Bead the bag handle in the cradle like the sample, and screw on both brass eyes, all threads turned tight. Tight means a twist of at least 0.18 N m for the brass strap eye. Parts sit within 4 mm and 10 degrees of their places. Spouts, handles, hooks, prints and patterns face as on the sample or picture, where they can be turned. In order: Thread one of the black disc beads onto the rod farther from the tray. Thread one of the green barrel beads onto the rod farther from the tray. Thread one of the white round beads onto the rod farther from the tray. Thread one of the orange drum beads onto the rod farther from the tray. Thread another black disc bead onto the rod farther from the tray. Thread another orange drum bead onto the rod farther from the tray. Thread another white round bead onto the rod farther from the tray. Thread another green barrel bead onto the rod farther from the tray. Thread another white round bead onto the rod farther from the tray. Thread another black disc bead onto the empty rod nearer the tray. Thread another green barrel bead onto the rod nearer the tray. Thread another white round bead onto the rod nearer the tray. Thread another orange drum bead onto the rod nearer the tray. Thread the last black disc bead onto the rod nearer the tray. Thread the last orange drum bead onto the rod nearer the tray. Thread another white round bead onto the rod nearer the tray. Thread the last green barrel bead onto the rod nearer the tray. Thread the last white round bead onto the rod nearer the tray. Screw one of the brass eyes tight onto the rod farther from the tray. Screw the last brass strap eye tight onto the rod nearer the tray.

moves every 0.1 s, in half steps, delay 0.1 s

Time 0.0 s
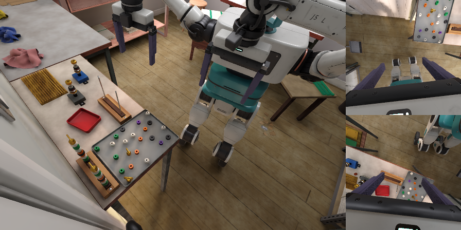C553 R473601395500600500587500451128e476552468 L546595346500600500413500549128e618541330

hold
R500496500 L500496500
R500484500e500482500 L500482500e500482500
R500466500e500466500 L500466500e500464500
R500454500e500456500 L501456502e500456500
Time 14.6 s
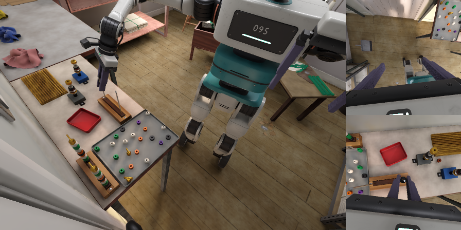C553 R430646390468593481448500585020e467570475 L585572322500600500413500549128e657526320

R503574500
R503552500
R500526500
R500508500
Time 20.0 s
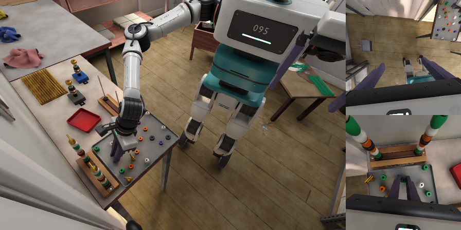C553 R455665318468593481448500586019e474587404 L585572322500600500413500549128e657526320

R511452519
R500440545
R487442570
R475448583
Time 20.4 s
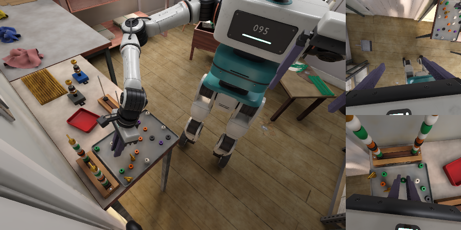C553 R456655325468593480448500585019e467581415 L585572322500600500413500549128e657526320

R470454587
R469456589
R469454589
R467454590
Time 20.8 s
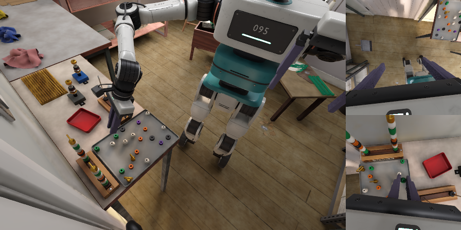C553 R450644344468593480448500585019e461576435 L585572322500600500413500549128e657526320

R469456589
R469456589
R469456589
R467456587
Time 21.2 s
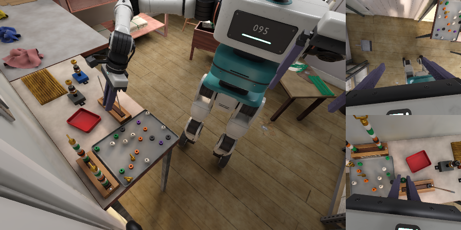C553 R443634364468593480448500585019e462572455 L585572322500600500413500549128e657526320

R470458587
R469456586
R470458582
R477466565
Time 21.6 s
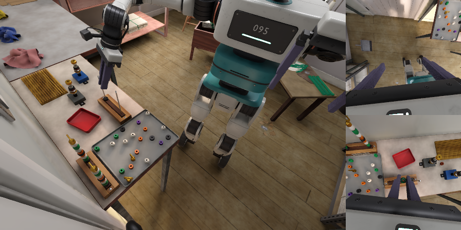C553 R436624384468593480448500585019e466568473 L585572322500600500413500549128e657526320

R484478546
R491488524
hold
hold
